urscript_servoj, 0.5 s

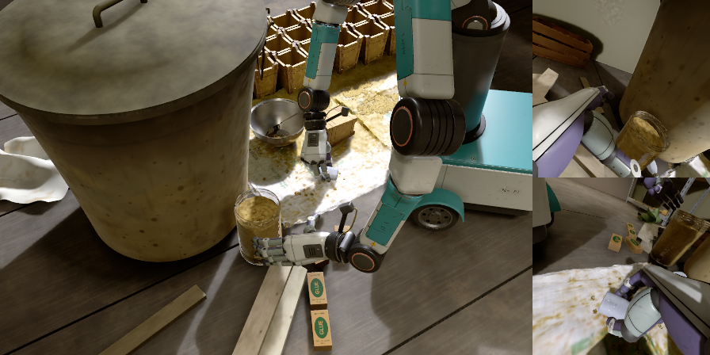R joints 59 1 -129 37 -3 20 65, 305 56 19, -29 3 -96, 9 100 0, 35, tips 15 19 122, 24 68 123, 7 69 123, -8 29 66, -17 31 58. L joints 7 54 -48 59 51 57 80, 358 421 202, 56 -71 -43, -79 -61 0, 93, tips 15 32 109, 21 -125 104, 4 -126 109, -13 -126 105, -30 -120 82. Torso joints 5. Camera 183 1193 1204, 18 -67 -72, -98 -22 -4
servoj([1.0216, 0.0175, -2.2527, 0.6381, -0.0568, 0.3429, 1.1297]) # right
rq_move(160) # right
set_thumb([0.015, 0.019, 0.122]) # right
set_index([0.024, 0.068, 0.123]) # right
set_middle([0.007, 0.069, 0.123]) # right
set_ring([-0.008, 0.029, 0.066]) # right
set_little([-0.017, 0.031, 0.058]) # right
servoj([0.1277, 0.9340, -0.8384, 1.0266, 0.8946, 0.9944, 1.4012]) # left
rq_move(0) # left
set_thumb([0.015, 0.032, 0.109]) # left
set_index([0.021, -0.125, 0.104]) # left
set_middle([0.004, -0.126, 0.109]) # left
set_ring([-0.013, -0.126, 0.105]) # left
set_little([-0.030, -0.120, 0.082]) # left
set_torso([0.005])

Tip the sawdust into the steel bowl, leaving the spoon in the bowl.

servoj([1.0210, 0.0171, -2.2524, 0.6368, -0.0568, 0.3433, 1.1292]) # right
rq_move(201) # right
set_thumb([0.015, 0.029, 0.120]) # right
set_index([0.023, 0.062, 0.122]) # right
set_middle([0.006, 0.065, 0.121]) # right
set_ring([-0.008, 0.030, 0.065]) # right
set_little([-0.016, 0.031, 0.059]) # right
